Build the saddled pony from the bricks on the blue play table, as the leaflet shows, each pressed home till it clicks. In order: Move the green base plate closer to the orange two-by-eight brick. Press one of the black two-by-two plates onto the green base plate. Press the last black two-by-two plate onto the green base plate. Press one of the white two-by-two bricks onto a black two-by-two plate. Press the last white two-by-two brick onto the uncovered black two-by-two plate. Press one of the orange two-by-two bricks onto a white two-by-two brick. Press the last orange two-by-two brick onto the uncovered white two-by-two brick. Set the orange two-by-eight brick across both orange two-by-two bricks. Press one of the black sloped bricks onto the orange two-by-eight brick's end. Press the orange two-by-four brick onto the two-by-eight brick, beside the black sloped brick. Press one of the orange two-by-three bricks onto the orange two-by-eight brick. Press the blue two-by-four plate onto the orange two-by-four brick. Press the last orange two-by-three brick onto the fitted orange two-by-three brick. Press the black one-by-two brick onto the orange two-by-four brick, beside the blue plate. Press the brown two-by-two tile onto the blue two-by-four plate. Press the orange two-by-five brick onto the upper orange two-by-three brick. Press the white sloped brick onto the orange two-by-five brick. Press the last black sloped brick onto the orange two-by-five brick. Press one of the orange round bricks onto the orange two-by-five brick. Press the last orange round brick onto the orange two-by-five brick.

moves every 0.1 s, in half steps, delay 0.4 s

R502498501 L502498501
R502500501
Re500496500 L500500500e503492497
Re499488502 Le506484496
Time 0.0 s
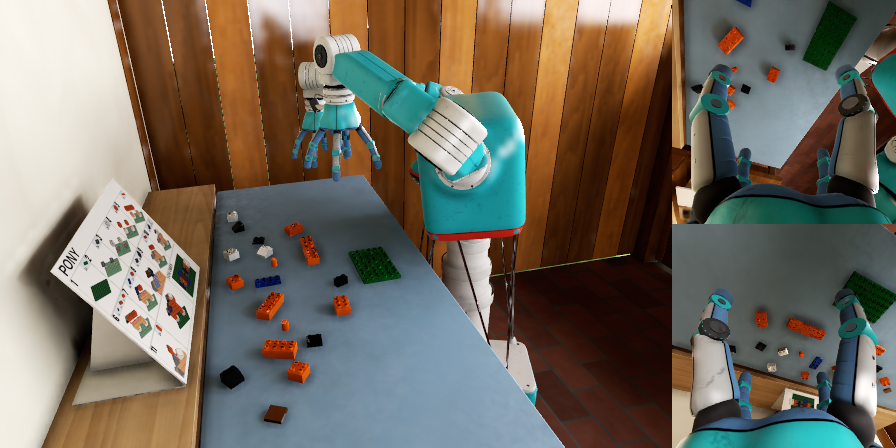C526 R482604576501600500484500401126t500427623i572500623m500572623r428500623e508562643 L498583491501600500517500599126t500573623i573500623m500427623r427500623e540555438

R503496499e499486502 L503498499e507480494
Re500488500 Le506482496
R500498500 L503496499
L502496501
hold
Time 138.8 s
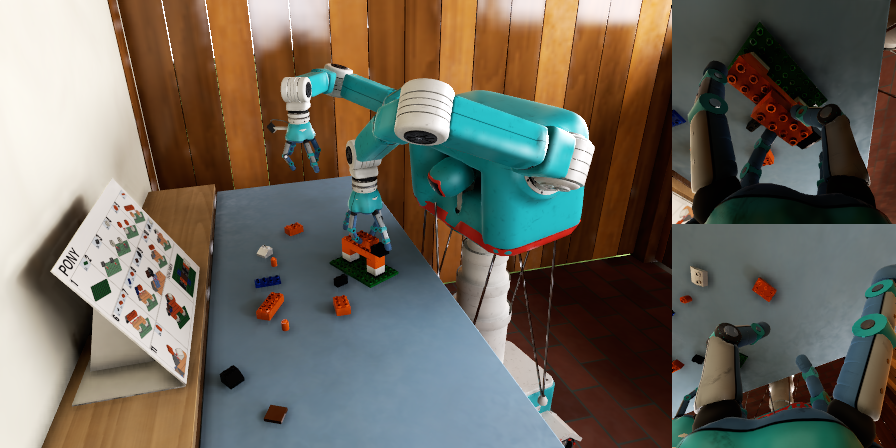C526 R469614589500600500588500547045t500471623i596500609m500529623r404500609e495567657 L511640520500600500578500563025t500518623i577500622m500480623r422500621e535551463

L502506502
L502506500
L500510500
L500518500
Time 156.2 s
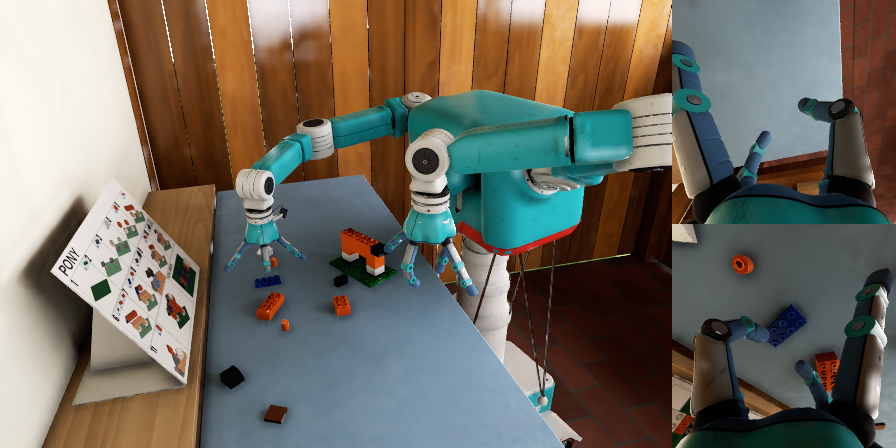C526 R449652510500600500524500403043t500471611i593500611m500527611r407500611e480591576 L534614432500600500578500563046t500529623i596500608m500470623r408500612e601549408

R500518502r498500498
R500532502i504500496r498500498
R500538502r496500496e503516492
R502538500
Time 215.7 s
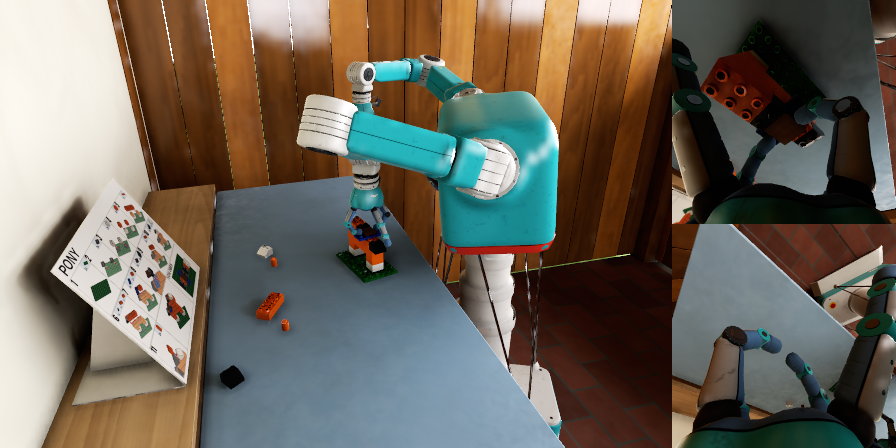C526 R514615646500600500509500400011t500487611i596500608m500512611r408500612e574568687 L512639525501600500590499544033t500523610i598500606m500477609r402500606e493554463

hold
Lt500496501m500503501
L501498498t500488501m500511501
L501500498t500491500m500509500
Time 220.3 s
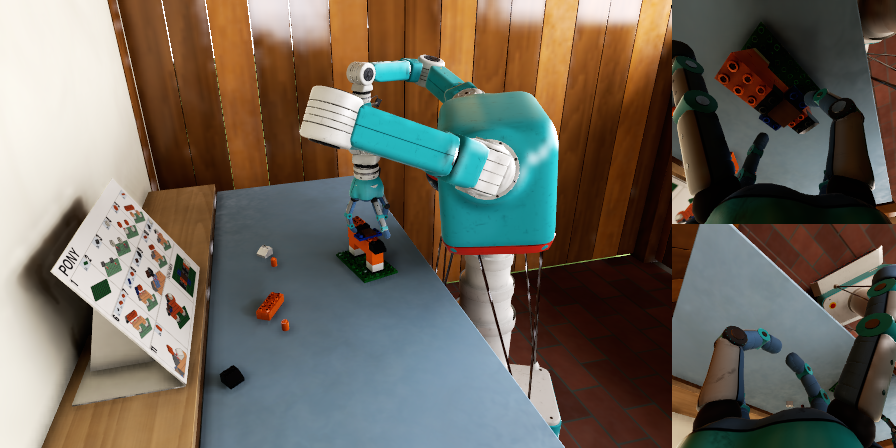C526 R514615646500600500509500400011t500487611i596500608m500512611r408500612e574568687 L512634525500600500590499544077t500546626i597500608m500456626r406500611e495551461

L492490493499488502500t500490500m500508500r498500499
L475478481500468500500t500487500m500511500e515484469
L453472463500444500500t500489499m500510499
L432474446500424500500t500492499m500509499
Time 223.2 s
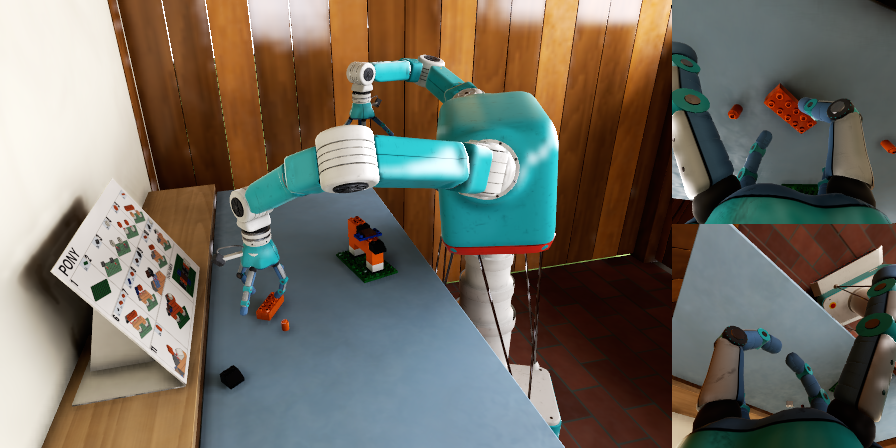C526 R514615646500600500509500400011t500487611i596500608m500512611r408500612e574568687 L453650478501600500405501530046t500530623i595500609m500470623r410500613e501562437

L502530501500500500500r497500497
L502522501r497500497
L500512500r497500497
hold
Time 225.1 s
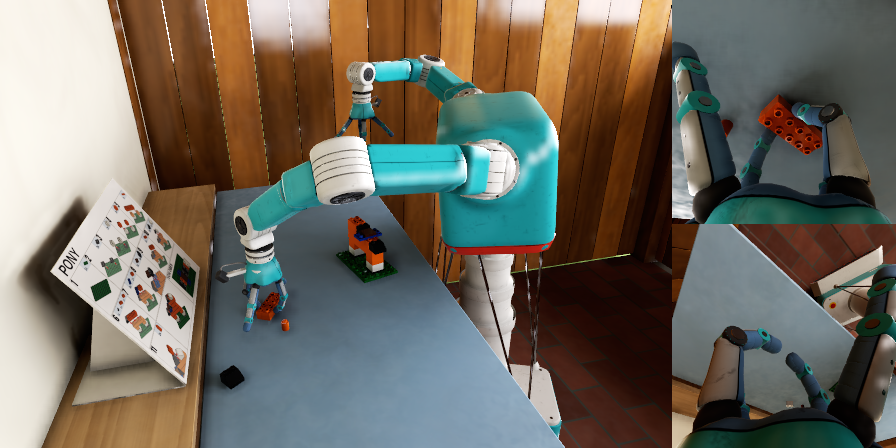C526 R514615646500600500509500400011t500487611i596500608m500512611r408500612e574568687 L453660478500600500405500531029t500521624i595500610m500479624r407500611e499567438

Lt500478487i495500503
Lr501500500
Li497500502
L506488506500498500500i495500503
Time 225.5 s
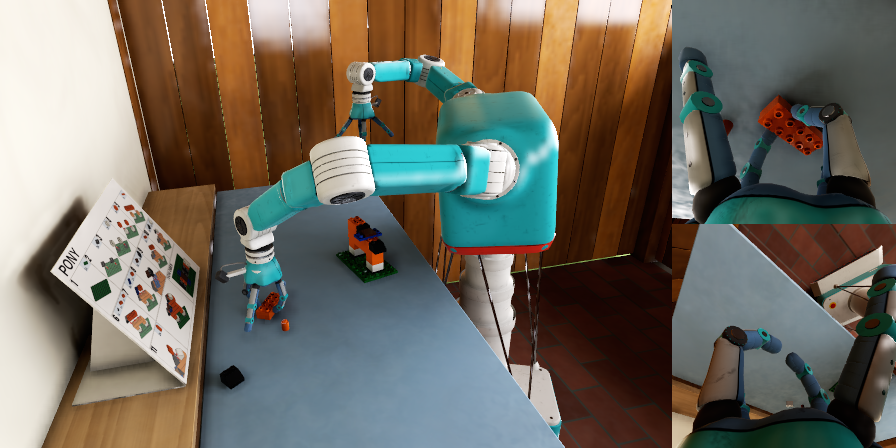C526 R514615646500600500509500400011t500487611i596500608m500512611r408500612e574568687 L453660478500600500405500531025t500519622i590500614m500481622r413500616e499567438

L516470516500494500500
L532458532500488500500
L550454553500480500500
L562454567500474500500i498500501e502460520
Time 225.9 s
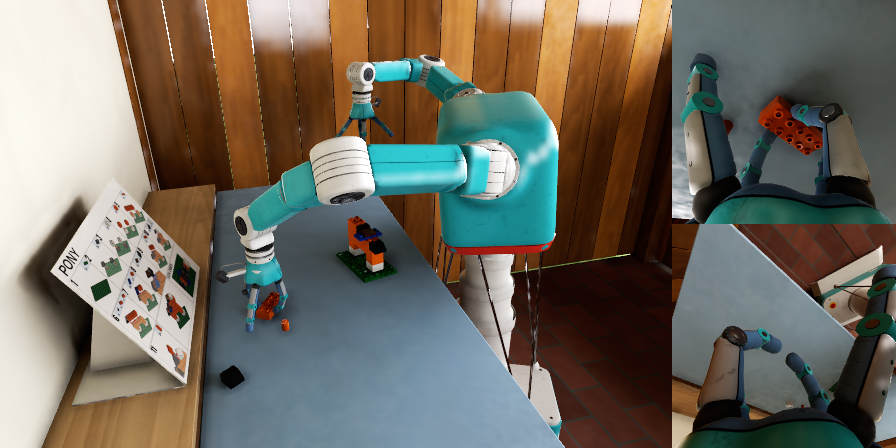C526 R514615646500600500509500400011t500487611i596500608m500512611r408500612e574568687 L453660478500600500405500531025t500519622i585500617m500481622r418500620e499567438

L569452578500474500500e501454528
L574452582500474500500
L576452580500472500500i498500501
L575452580500472500500
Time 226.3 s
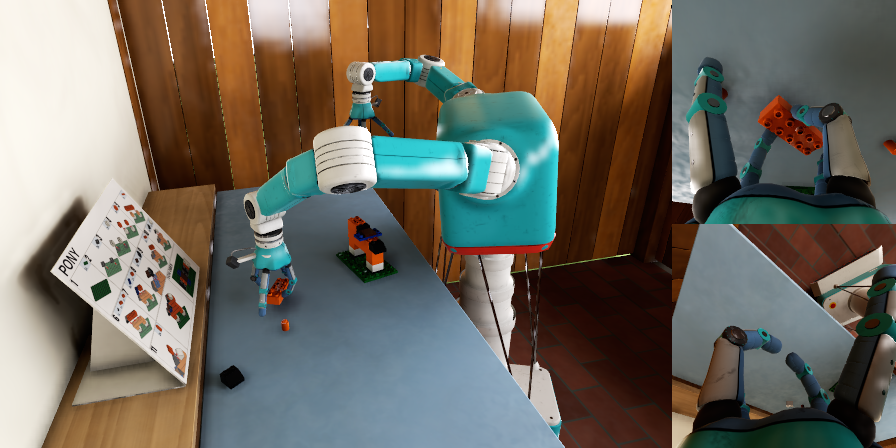C526 R514615646500600500509500400011t500487611i596500608m500512611r408500612e574568687 L459653485500600500402500522025t500519622i581500620m500481622r419500620e500562438

L575452580500474500500
L575454580501474498500e499458561
L575458580503472499500
L571464577502472501500
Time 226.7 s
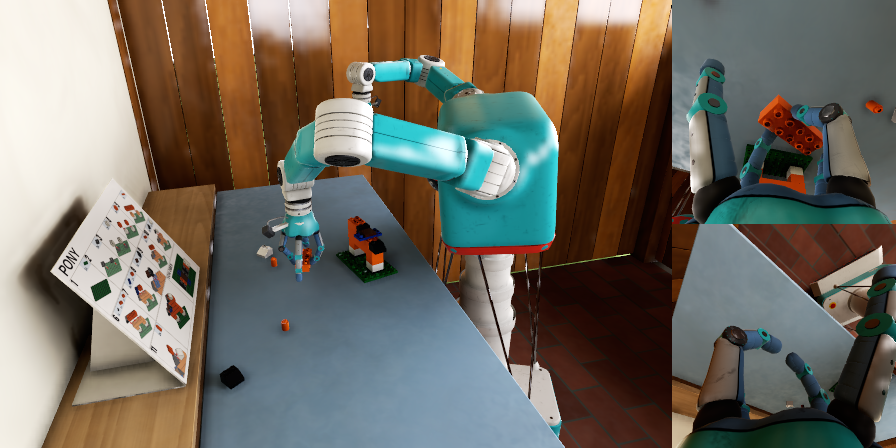C526 R514615646500600500509500400011t500487611i596500608m500512611r408500612e574568687 L475642503499600500400499501025t500519622i579500621m500481622r419500620e500552446

L567470571500474500500
L557478561501474498500
L547488549503472499500
L533498534502478501500
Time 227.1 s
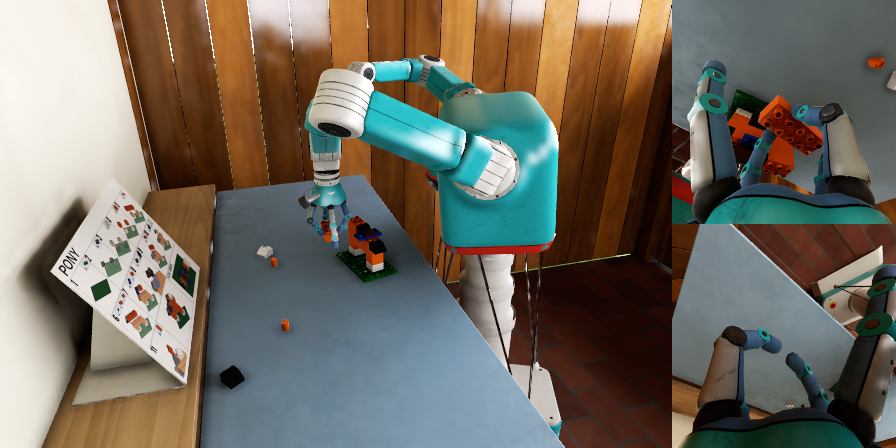C526 R514615646500600500509500400011t500487611i596500608m500512611r408500612e574568687 L491633520500600500402500481025t500519622i578500621m500481622r419500620e500543459

L520506522500488500500
L509510511
L503506503
L503502499
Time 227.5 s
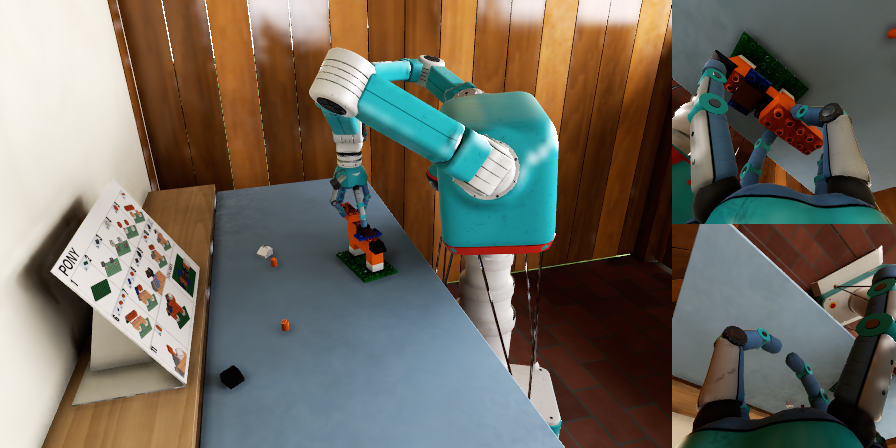C526 R514615646500600500509500400011t500487611i596500608m500512611r408500612e574568687 L503629534500600500408500461025t500519622i578500621m500481622r419500620e501538472

hold
hold
hold
hold
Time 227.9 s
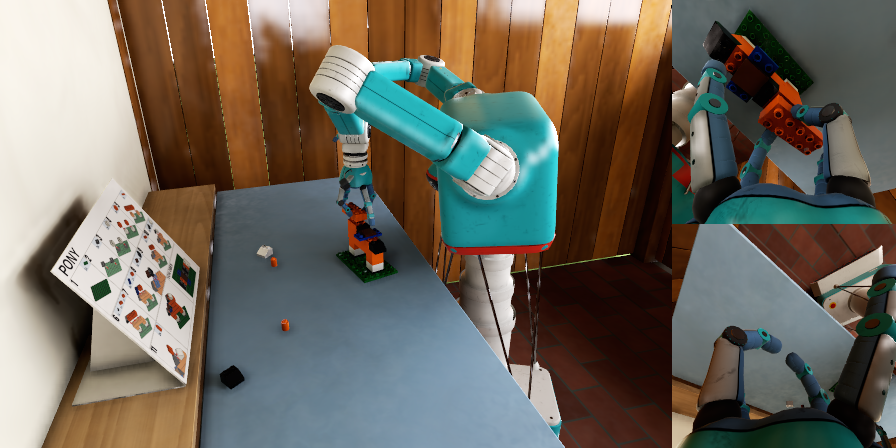C526 R514615646500600500509500400011t500487611i596500608m500512611r408500612e574568687 L506630537500600500410500456025t500519622i578500621m500481622r419500620e500537477

hold
L500500500
L499502502
L500502500
L500502500
L500504500
L502506501
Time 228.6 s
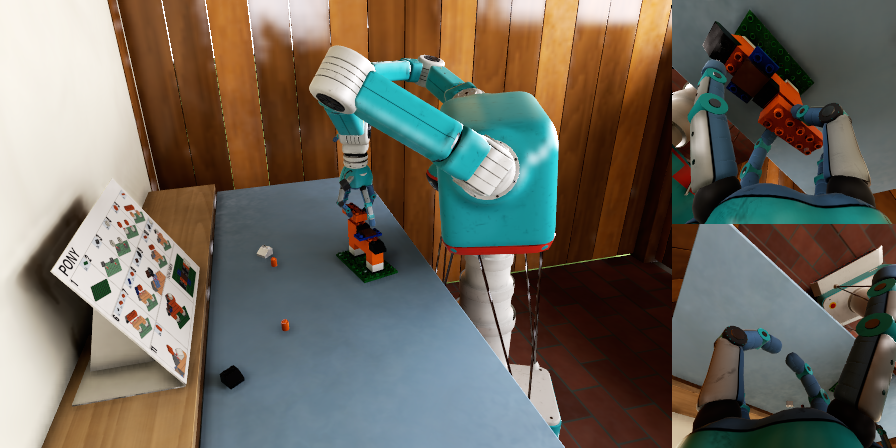C526 R514615646500600500509500400011t500487611i596500608m500512611r408500612e574568687 L506631537500600500410500457025t500519622i578500621m500481622r419500620e500538477

L503510499
L503516499
L501518498
L501518498i499500500m500531480
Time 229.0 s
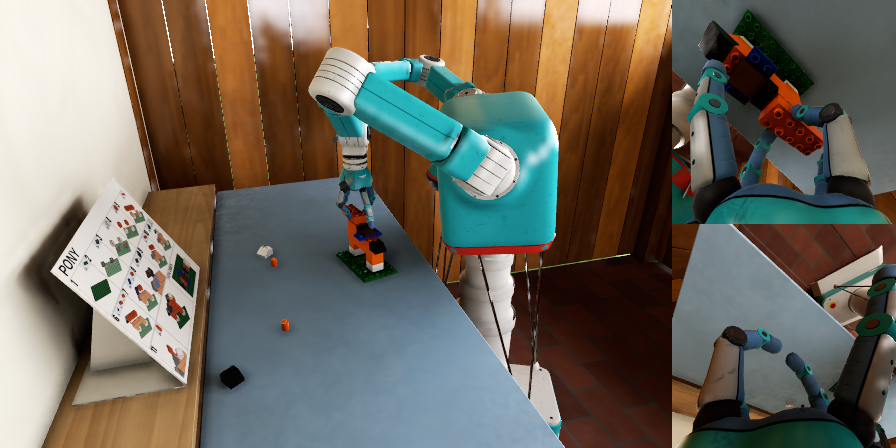C526 R514615646500600500509500400011t500487611i596500608m500512611r408500612e574568687 L506632537500600500410500457025t500519622i578500621m500481622r419500620e500538478

hold
hold
Li498500501
hold
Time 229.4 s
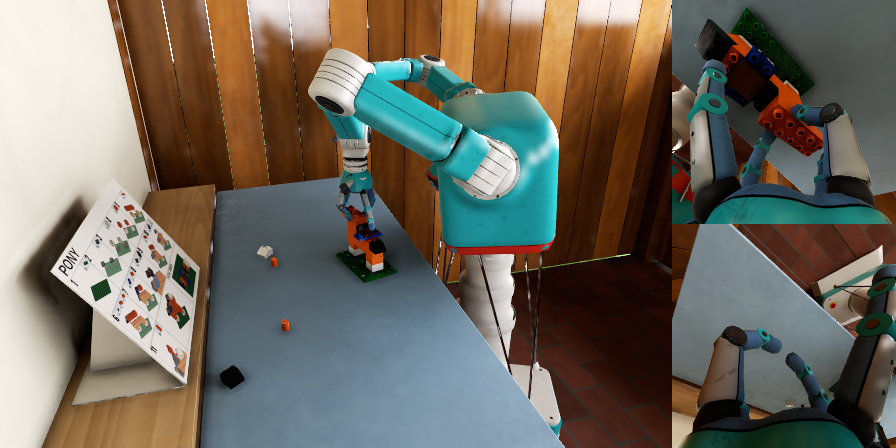C526 R514615646500600500509500400011t500487611i596500608m500512611r408500612e574568687 L506633537499600500410500457025t500519622i578500621m500481622r419500620e499539478

hold
L501510498t500488495i500500499m500518492r498500499
L501504498t500499500i501500499m500501500r499500500
L501502498t500501500m500499500
L502500501t500503500m500498500
L502498501t500504500i501500500m500498500r501500500
Lt500507500i506500497m500493500r496500497
Li510500495r490500493
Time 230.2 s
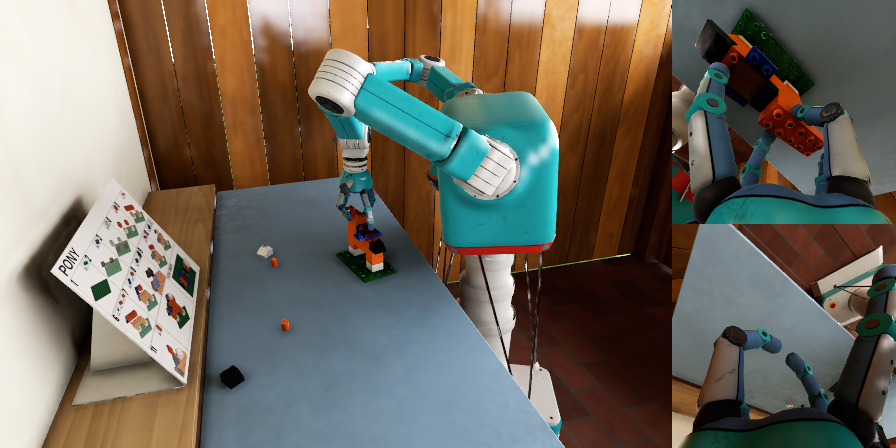C526 R514615646500600500509500400011t500487611i596500608m500512611r408500612e574568687 L506633537500600500410500457026t500520622i575500622m500480622r419500620e499539478

Lt500504501i511500493m500494501r489500493
Li511500493r490500492
Li509500494r493500494
L501492498i507500495r495500496
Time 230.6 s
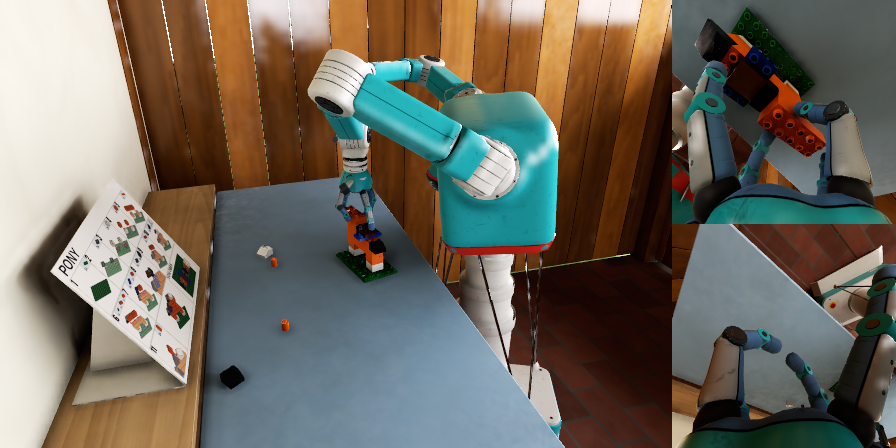C526 R514615646500600500509500400011t500487611i596500608m500512611r408500612e574568687 L506633537500600500410500457033t500524622i577500621m500478622r420500620e499539478

L498472499i505500496
L487454502500504500500t500501500
L453456508500520500500
L420470513500536500500e489518490
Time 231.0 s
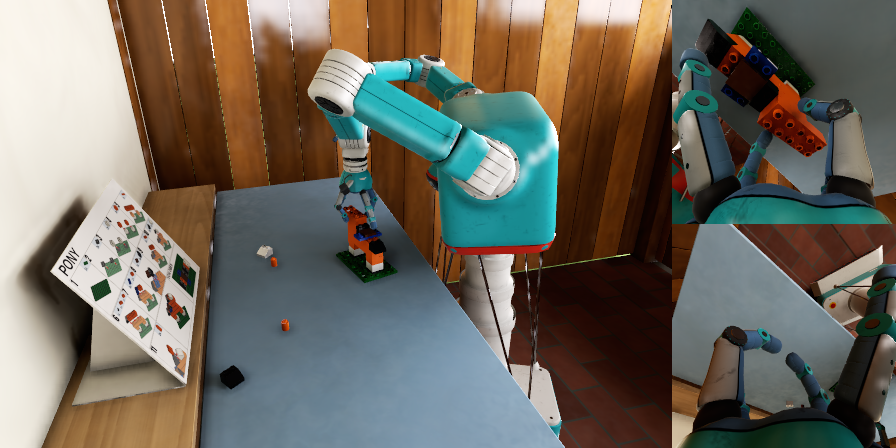C526 R514615646500600500509500400011t500487611i596500608m500512611r408500612e574568687 L506633537500600500410500457045t500529623i591500613m500471623r407500611e499539478

L398490516500542500500
L386508519500544500500
L384522518500546500500
L389534518499546502500
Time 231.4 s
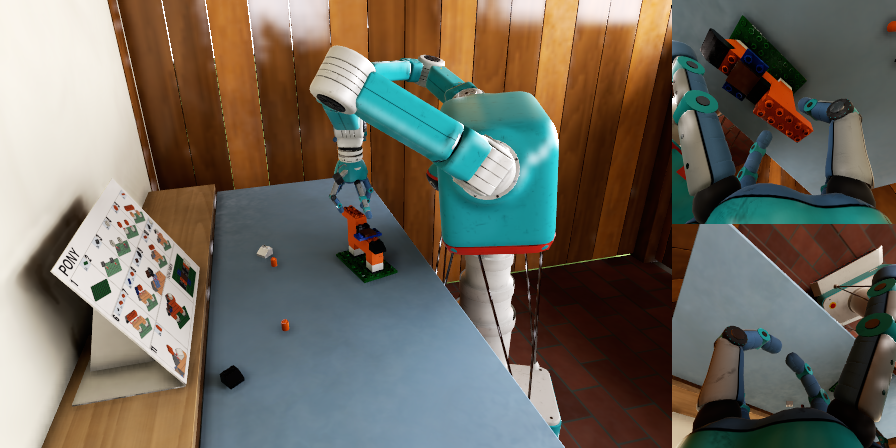C526 R514614646500600500509500400011t500487611i596500608m500512611r408500612e574568687 L501626538500600500407500463045t500530623i596500609m500471623r404500609e500538475

L393546517499546502500
L399552517501546503500
L409554514502546501500
L420548513501544503500
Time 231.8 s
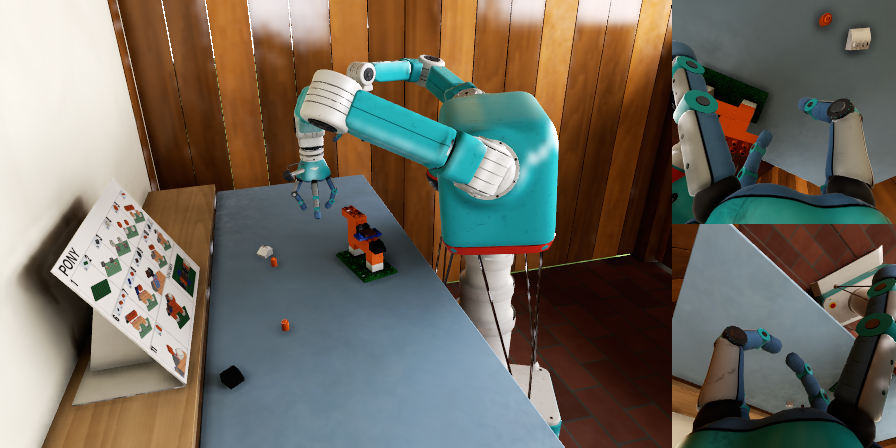C526 R514615646500600500509500400011t500487611i596500608m500512611r408500612e574568687 L476628542501600500400501495046t500530623i596500609m500471623r404500609e494549477

L435542510501544503500
L451534509501544503500
L469526504499532502500
L484520503499516502500
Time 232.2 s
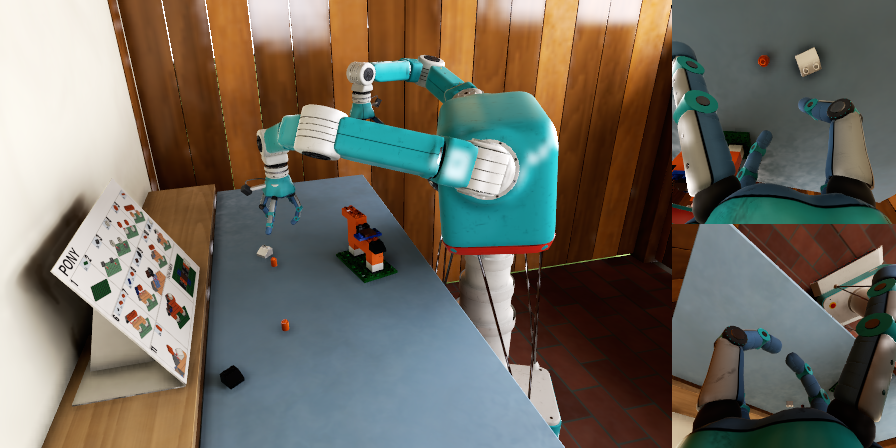C526 R514615646500600500509500400011t500487611i596500608m500512611r408500612e574568687 L456638545501600500403501525046t500530623i596500609m500471623r404500609e489565486

L496512501
L500504500502502501500
hold
hold
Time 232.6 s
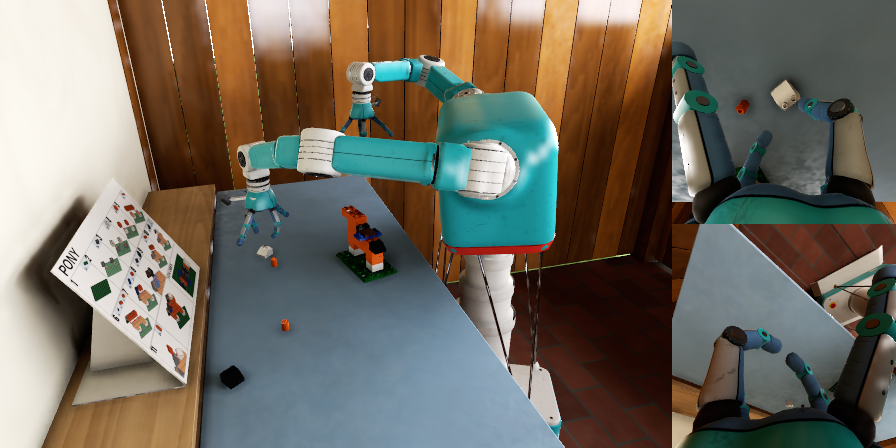C526 R514615646500600500509500400011t500487611i596500608m500512611r408500612e574568687 L443647547500600500416500555046t500530623i596500609m500471623r404500609e488577494

hold
L498512499
L498530499
L498538499
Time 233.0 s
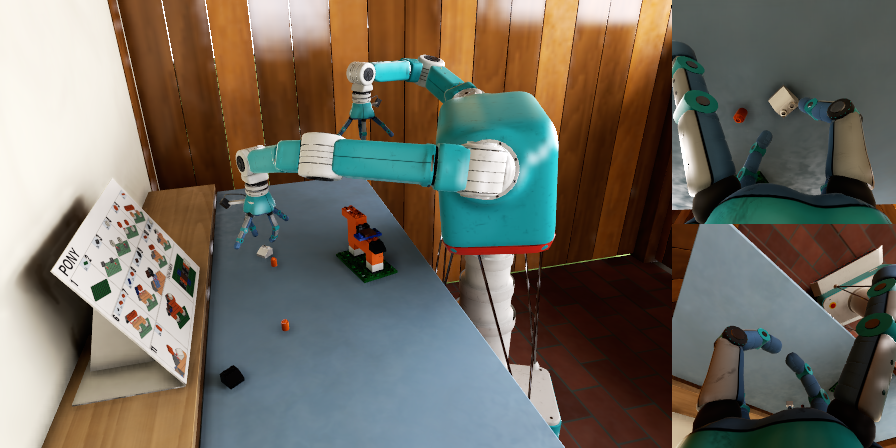C526 R514615646500600500509500400011t500487611i596500608m500512611r408500612e574568687 L441650547500600501419500559046t500530623i596500609m500471623r404500609e488578495

L500534500499502502500
L500528500
L502520501500500500500
hold
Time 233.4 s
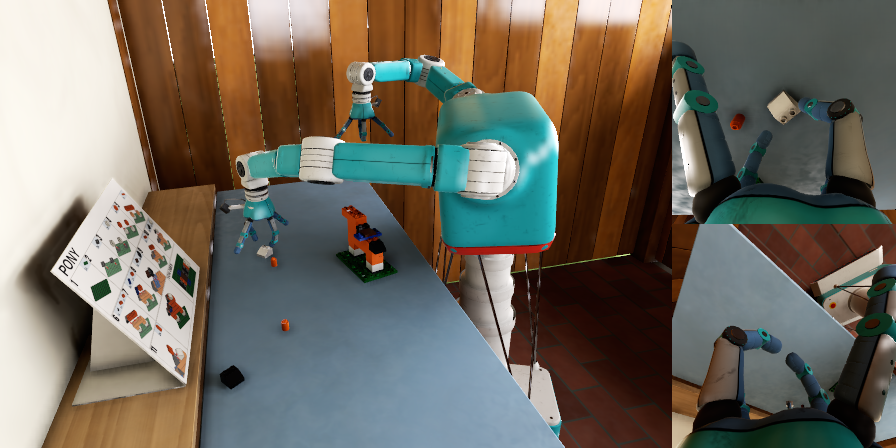C526 R514615646500600500509500400011t500487611i596500608m500512611r408500612e574568687 L441655547500600501419500559046t500530623i596500609m500471623r404500609e488581496

hold
hold
Lt500492500m500509500
Lt500488500m500512500
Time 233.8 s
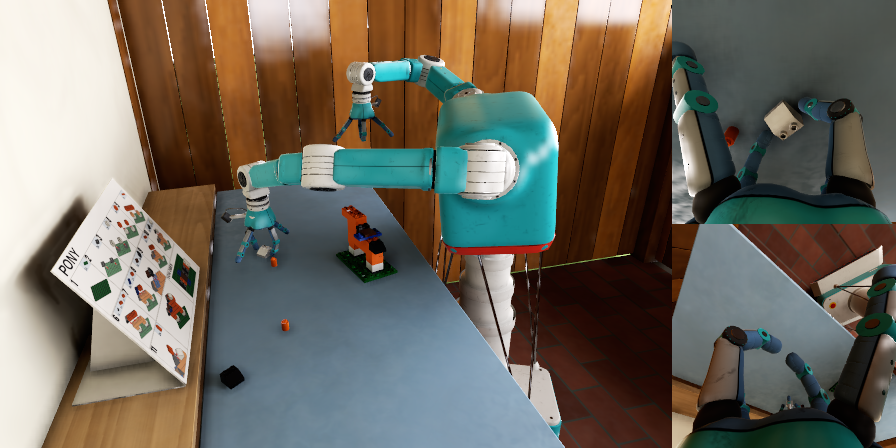C526 R514615646500600500509500400011t500487611i596500608m500512611r408500612e574568687 L441661547500600500419500559046t500530623i596500609m500471623r404500609e489585497

Lt500488500m500512500
Lt500496499m500507498
Lt500489494i498500502m500518490r502500501
Lt500480488i495500504m500529481r504500504
Lt500477486i493500505m500531479r505500504
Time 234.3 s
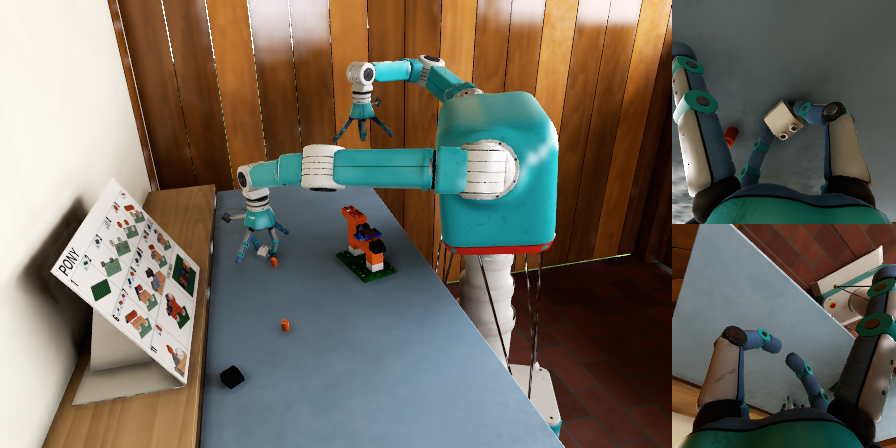C526 R514615646500600500509500400011t500487611i596500608m500512611r408500612e574568687 L441660547500600500419500559030t500521623i596500609m500478624r404500609e489585497

L503498499t500476486i495500504m500531479r505500504
Li495500504r505500504
Li494500504m500532479r505500504
Lr506500504
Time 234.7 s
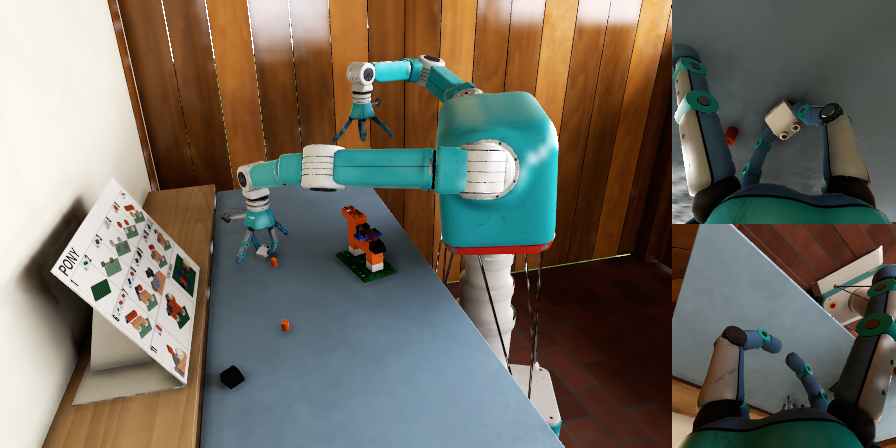C526 R514615646500600500509500400011t500487611i596500608m500512611r408500612e574568687 L441660547500600500419500559026t500520623i594500610m500481622r406500611e489585497

L506484500500508500500i494500504
L515462499500522500500i494500503
L532440500500544500500i495500503r503500502
L555422499500566500500r504500502
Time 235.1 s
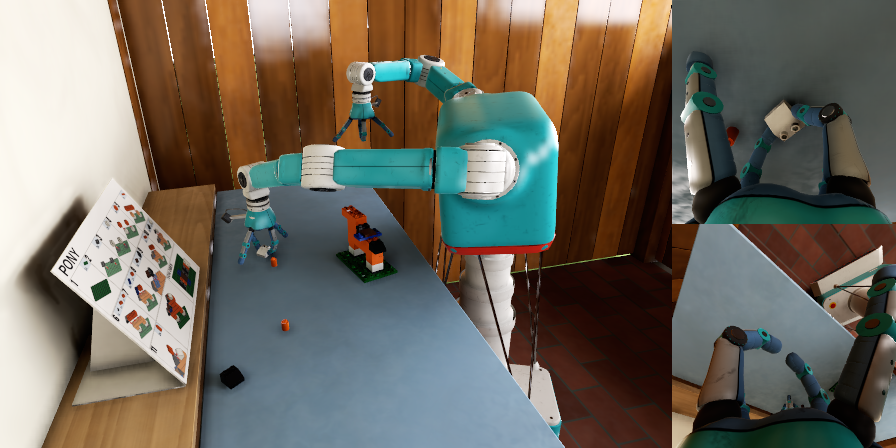C526 R514615646500600500509500400011t500487611i596500608m500512611r408500612e574568687 L441661547500600500419500559025t500520623i587500616m500481622r412500615e489585497

L570412498500578500500i497500501r503500502e499424451
L579406497500580500500e506422456
L583406498498580499500
L587412498499582497500i498500501
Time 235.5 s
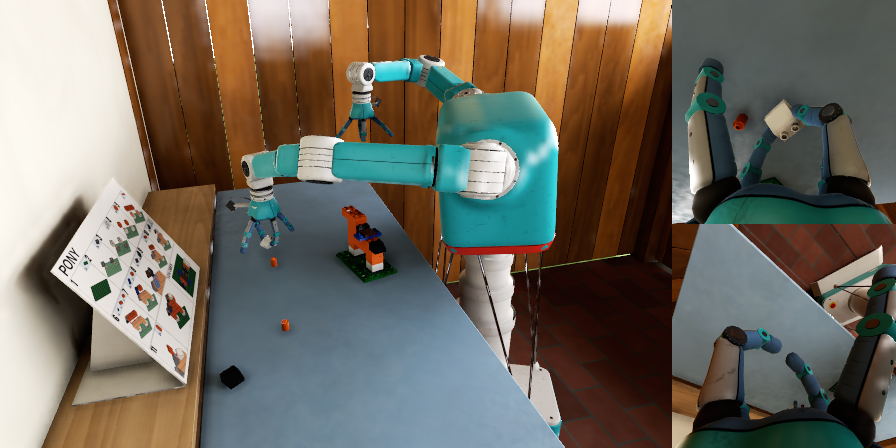C526 R514615646500600500509500400011t500487611i596500608m500512611r408500612e574568687 L446652547500600500436500577025t500520623i580500620m500481622r417500619e488580493

L596424498501582498500r499500499
L609448496501580498500
L611472497501580498500
L604490497501580498500r502500501
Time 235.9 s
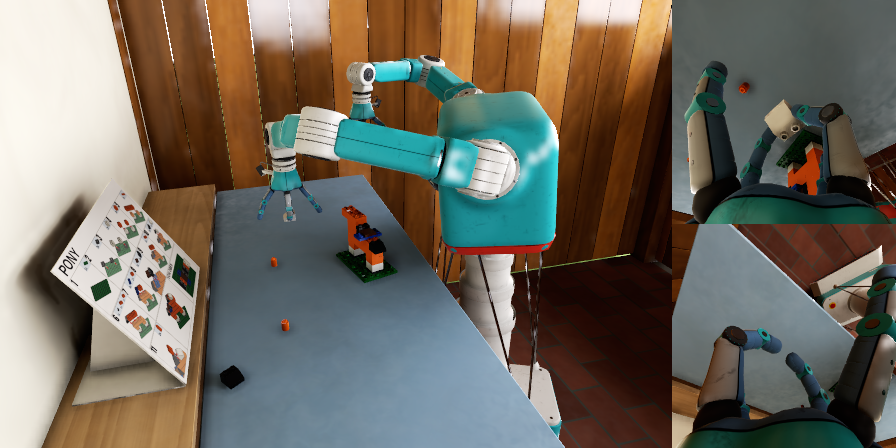C526 R514615646500600500509500400011t500487611i596500608m500512611r408500612e574568687 L463632547500600500492500600025t500520623i577500621m500481622r420500620e489563483

L592502497501580498500
L577508498500582500500e499502504
L555510499500566500500
L532512500501538498500
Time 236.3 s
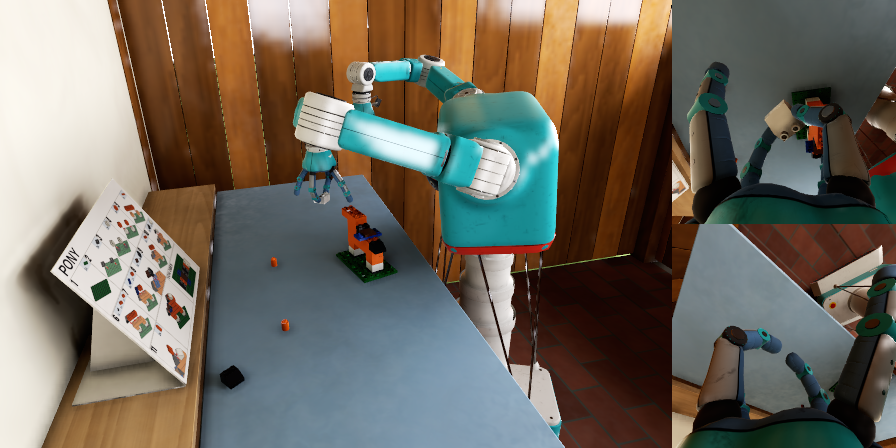C526 R514615646500600500509500400011t500487611i596500608m500512611r408500612e574568687 L486622547501600501552499585025t500520623i575500622m500481622r419500619e491555476

L515514501499514497500
L504508499
L502502501500500500500
hold
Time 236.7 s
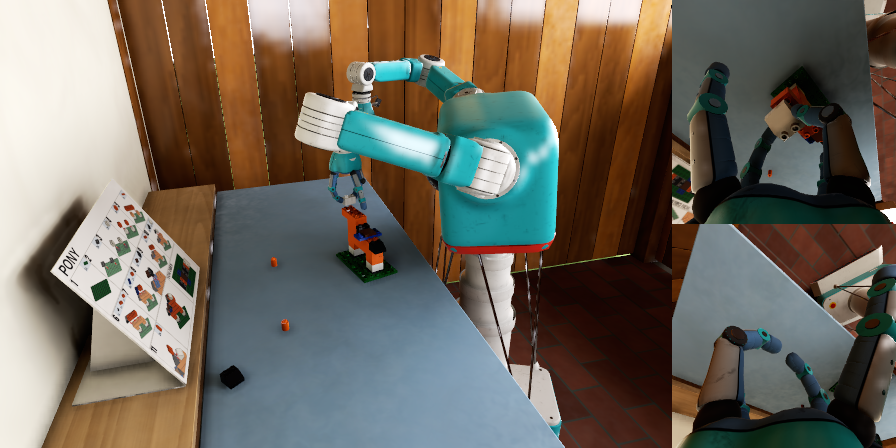C526 R514615646500600500509500400011t500487611i596500608m500512611r408500612e574568687 L501624546501600500588499547025t500520623i575500622m500481622r421500621e491556476

hold
hold
hold
hold
L498498499
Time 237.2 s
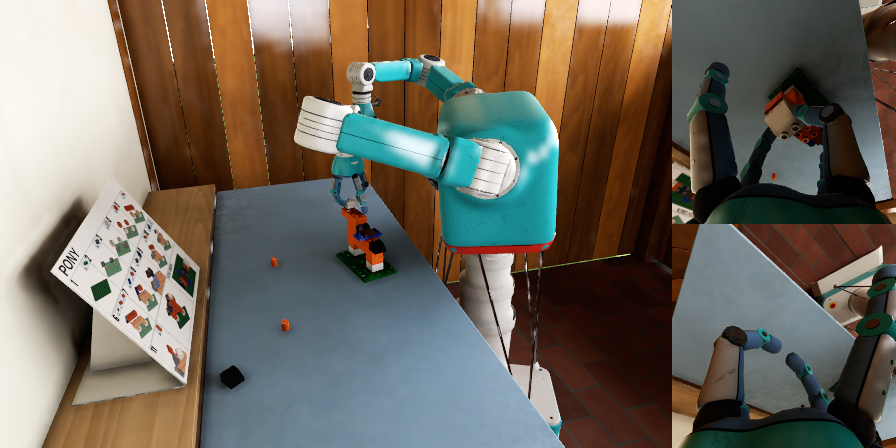C526 R514615646500600500509500400011t500487611i596500608m500512611r408500612e574568687 L502626546502600500590498544025t500520623i575500622m500481622r421500621e490557477

hold
L498500499
L498502499
L501502498
L501502498
L500504500
L502506501
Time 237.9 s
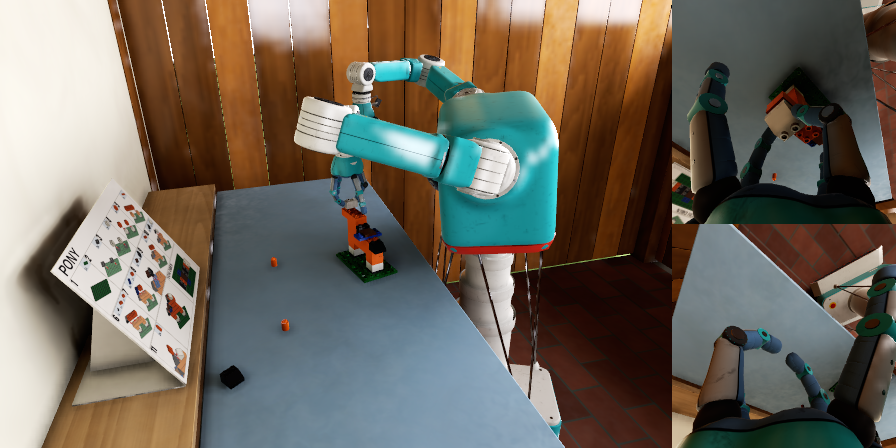C526 R514615646500600500509500400011t500487611i596500608m500512611r408500612e574568687 L501627546502600500590498544025t500520623i575500622m500481622r421500621e490558477

L502510501
L503514499
L503512499
L501510498
